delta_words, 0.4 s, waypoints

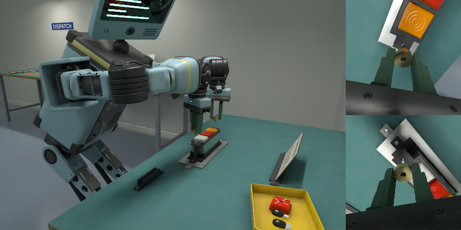R 86 308 883, -1 100 -2, -48 1 88, 25. L 186 309 1049, 0 100 0, -95 0 32, 25. Base. Camera 442, 0 28 96, 100 0 0

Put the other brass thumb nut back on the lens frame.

R right 1 down 12 near 1 ccw 6 close 6 L right 1 down 12 near 2 ccw 6 close 6 B500500500
